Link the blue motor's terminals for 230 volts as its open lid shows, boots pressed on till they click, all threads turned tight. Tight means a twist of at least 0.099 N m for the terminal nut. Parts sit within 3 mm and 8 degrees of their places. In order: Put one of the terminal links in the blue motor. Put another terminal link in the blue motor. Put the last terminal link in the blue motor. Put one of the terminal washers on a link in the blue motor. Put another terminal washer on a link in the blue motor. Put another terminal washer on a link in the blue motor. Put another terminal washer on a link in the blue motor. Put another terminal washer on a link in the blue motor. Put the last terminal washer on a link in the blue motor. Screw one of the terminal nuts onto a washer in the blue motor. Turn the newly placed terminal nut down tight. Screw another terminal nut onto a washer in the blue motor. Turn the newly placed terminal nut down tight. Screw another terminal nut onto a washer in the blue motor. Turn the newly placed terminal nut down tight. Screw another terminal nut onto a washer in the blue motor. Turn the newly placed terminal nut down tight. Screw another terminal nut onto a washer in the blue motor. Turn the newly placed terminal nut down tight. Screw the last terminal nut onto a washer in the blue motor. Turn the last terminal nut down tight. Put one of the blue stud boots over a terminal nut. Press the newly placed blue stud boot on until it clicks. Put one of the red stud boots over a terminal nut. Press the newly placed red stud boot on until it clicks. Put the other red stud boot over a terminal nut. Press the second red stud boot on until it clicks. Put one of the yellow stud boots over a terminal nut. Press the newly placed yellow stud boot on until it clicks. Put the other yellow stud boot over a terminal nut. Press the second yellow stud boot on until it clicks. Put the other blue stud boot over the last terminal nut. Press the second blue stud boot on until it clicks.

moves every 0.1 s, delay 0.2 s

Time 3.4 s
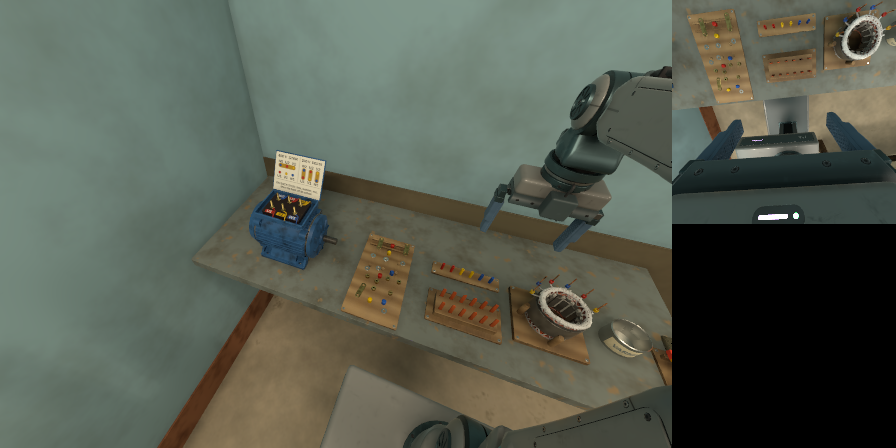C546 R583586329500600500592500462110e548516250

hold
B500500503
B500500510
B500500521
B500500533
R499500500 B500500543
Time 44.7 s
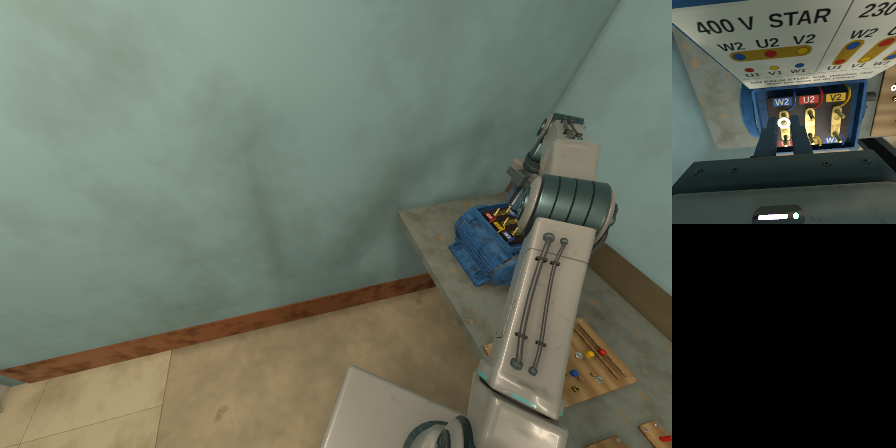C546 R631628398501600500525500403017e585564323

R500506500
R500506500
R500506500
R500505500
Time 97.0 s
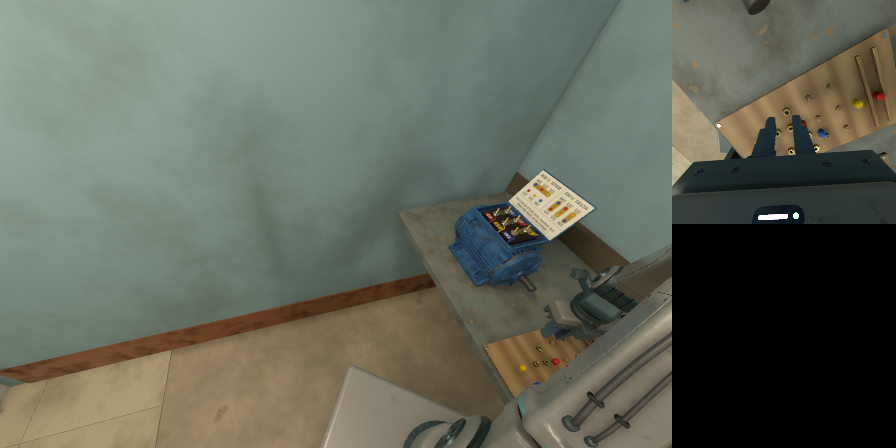C546 R638669315500600500600500490021e599539285

R500508500500495499500
hold
hold
R500500500
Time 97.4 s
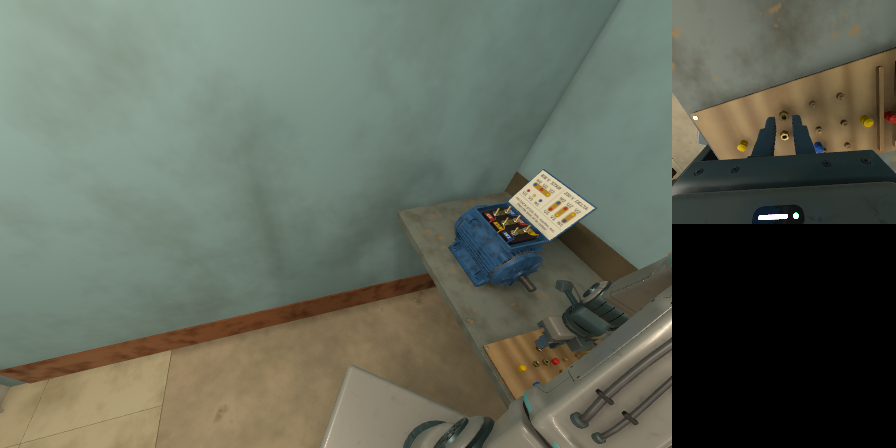C546 R638676313500600500600500503021e602542286

hold
R500505500
R500509500
R500511500
R500511499500499501500
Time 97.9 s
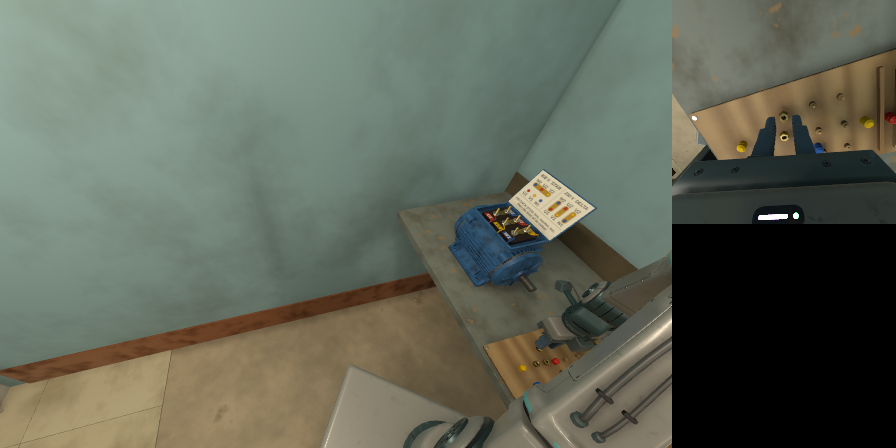C546 R638677313501600500600499503021e603543287

R500509499
R500507500
hold
hold
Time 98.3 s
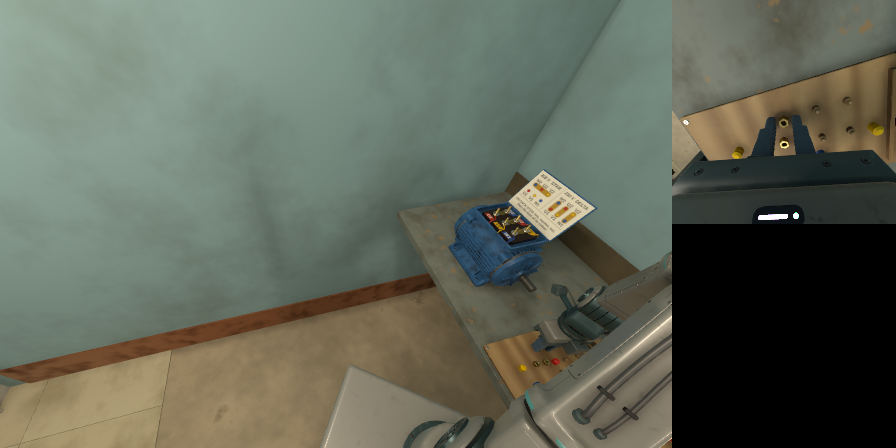C546 R638681313500600500600500504021e605545288

hold
R500500499500500500479
hold
R500500500
hold
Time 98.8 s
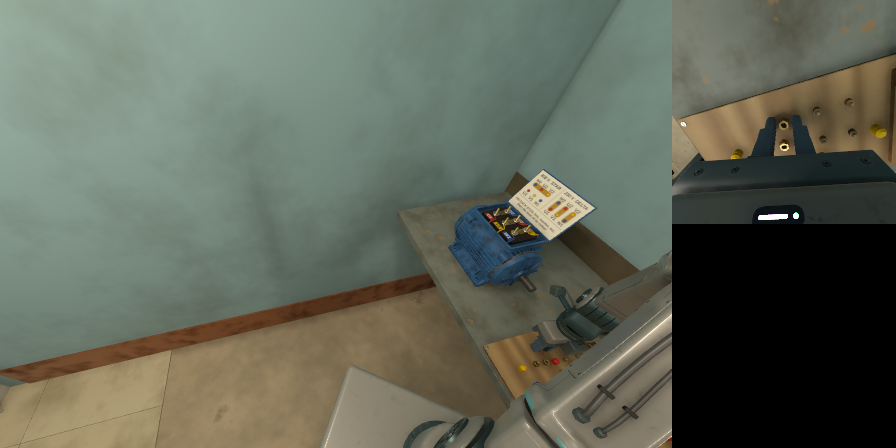C546 R638682313500600500600500504012e605546288

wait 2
R500493500
R500484501
R500471503
R500460507
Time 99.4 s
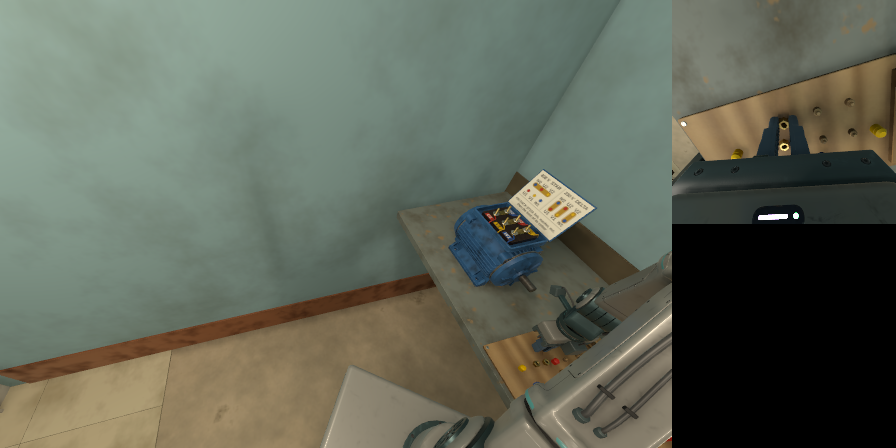C546 R638680313500600500600500504012e604544287

R499452513500496500500e472476491
R498449518500490500500
R498449525500482500500
R499451530500475500500
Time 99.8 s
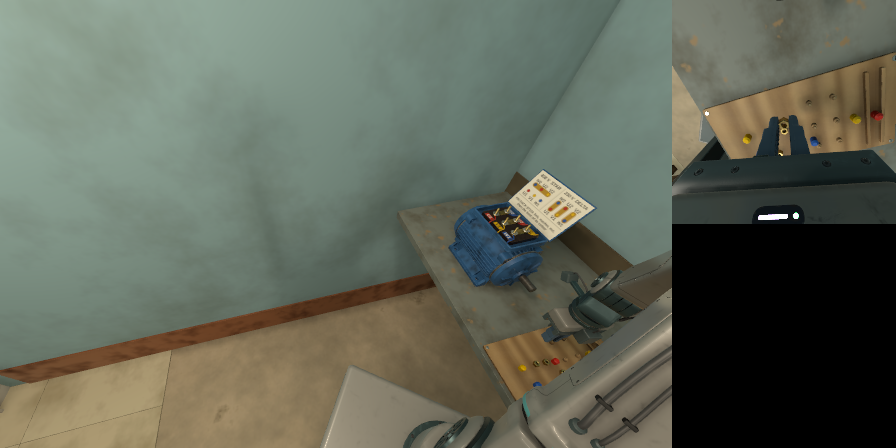C546 R638663317500600500600500508012e593534283

R499455534500466500500
R498459538500460500500
R497462542500454500500
R497465545500450500500
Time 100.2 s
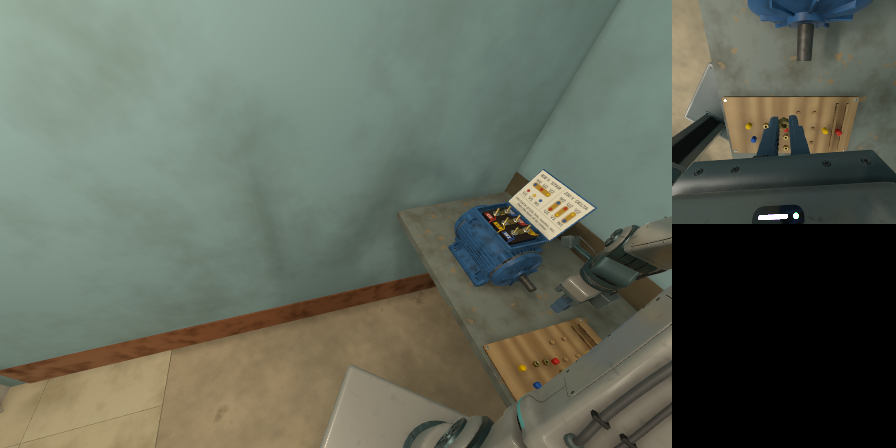C546 R637643329500600500589500546012e588530280

R497469547500447500500
R497472549501445500500
R497476552501444500500
R497480554501444500500
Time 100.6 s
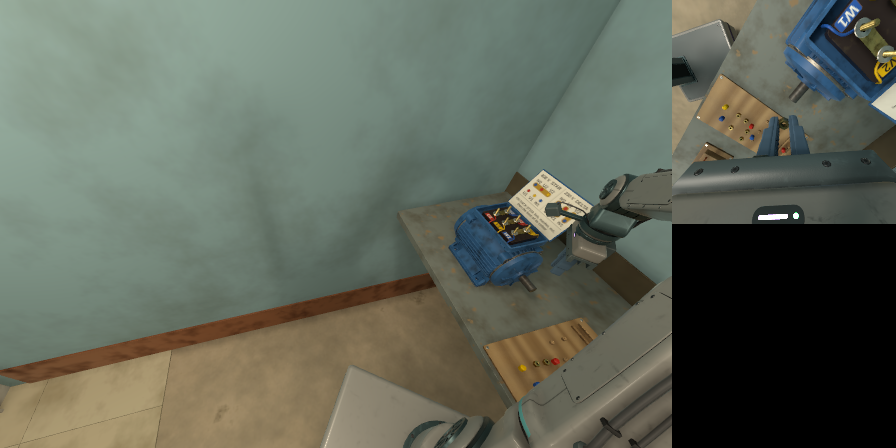C546 R635629348500600499536500593012e591533284

R496486555500445500500
R496491556500447500500
R496497557501451500500
R497502555501456500500
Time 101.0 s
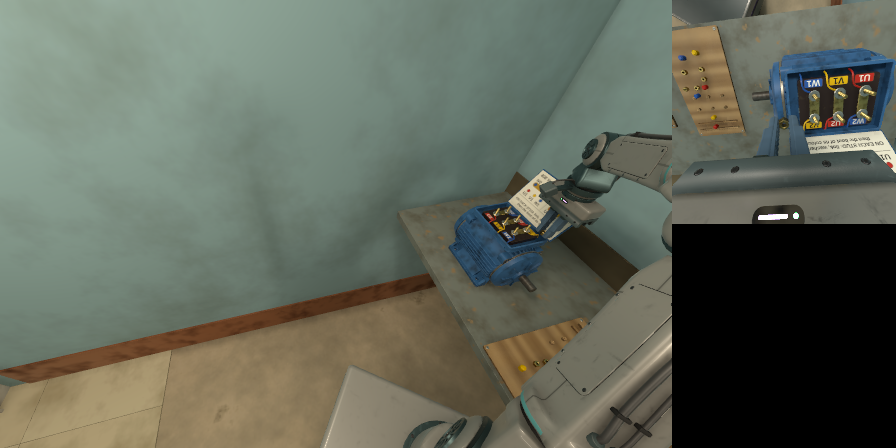C546 R633621373500600500451501587012e598544295

R497508548501462500500
R497511539500469499500
R497511528500478499500e507535522
R499508518501486500500e514532511
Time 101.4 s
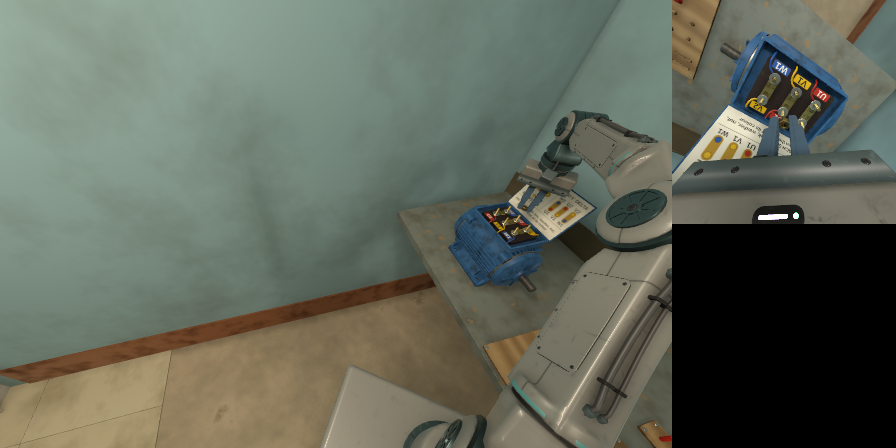C546 R632623391500600500415500552012e601561311

R502504508501493500500e513520503
hold
hold
hold
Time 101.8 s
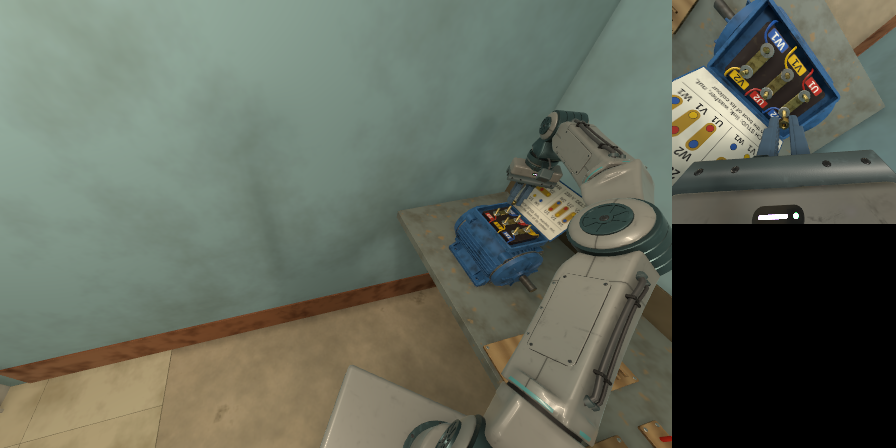C546 R632626398500600500407500536012e604570314

R500501500
R499503500
R499504499
R499505499
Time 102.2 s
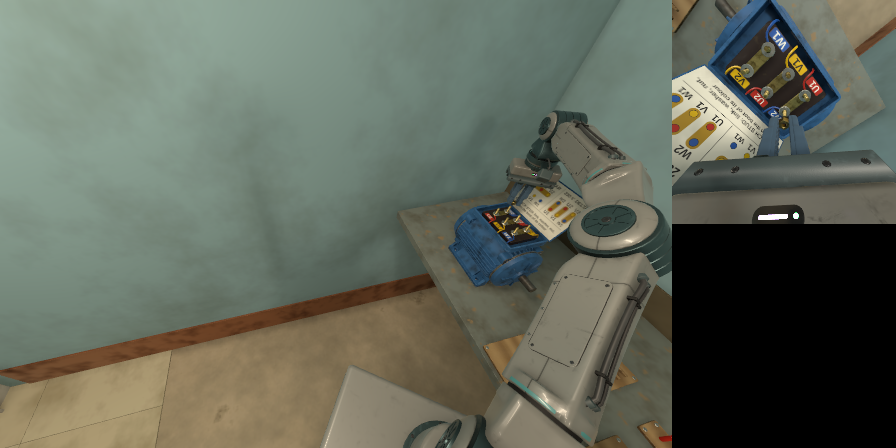C546 R632626398501600500407501536012e605570314

R500505499
R500505500
R500506500
R500506500
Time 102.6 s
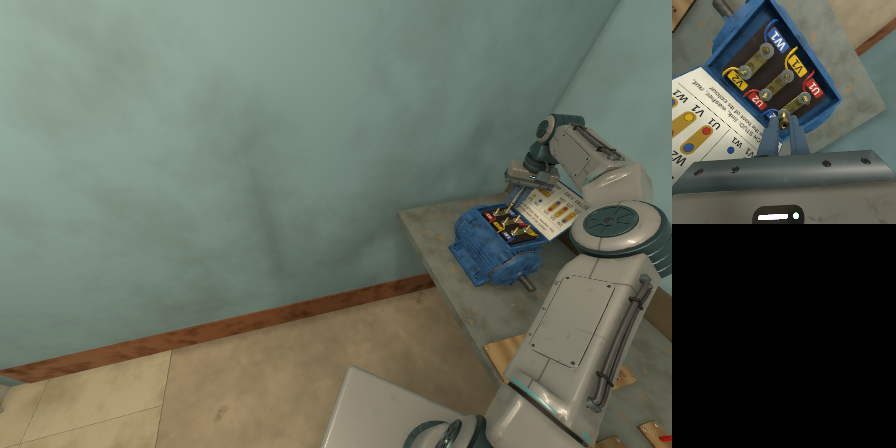C546 R631628397501600500407501536012e605570313

R500505500
R500504500
R500505500
R500505500
